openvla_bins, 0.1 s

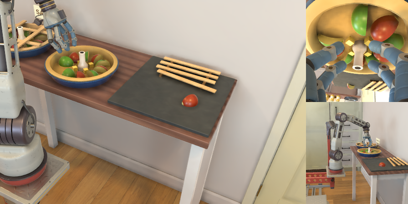R -345 -223 1231, 33 86 39, 27 -48 84, 38, tips 18 -27 146, 18 27 147, -18 27 146, -18 -26 146. Base. Camera 683, 7 -80 -60

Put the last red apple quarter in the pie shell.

138 126 121 128 125 126 78 128 128 128 128 128 128 128 128 128 128 128 128 128 128 128
